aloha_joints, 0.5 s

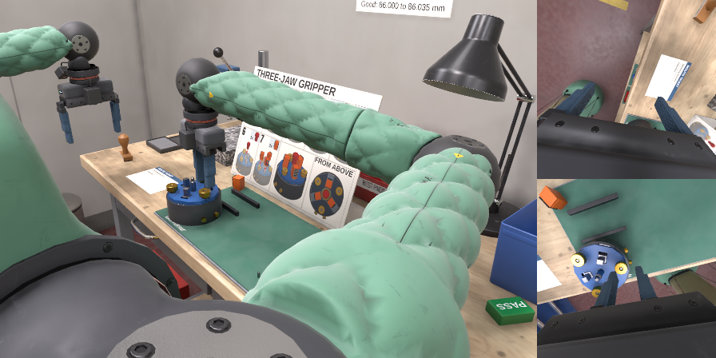R joints 83 -2 -81 93 -97 99 111, 617 313 115, 0 0 -100, -30 -96 0, 31. L joints 76 92 -69 116 93 -96 -77, 564 628 169, 1 0 -100, 98 -19 1, 105. Torso joints 666. Camera 11 -320 508, 72 55 -41, 61 -79 0
[1.328, 1.614, -1.196, 2.021, 1.626, -1.675, -1.346, 0.95, 1.449, -0.030, -1.422, 1.631, -1.691, 1.725, 1.943, 0.29, 0.666]

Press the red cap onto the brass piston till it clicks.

[1.328, 1.614, -1.196, 2.019, 1.626, -1.675, -1.348, 0.95, 1.437, 0.150, -1.423, 1.896, -1.665, 1.730, 1.999, 0.36, 0.665]
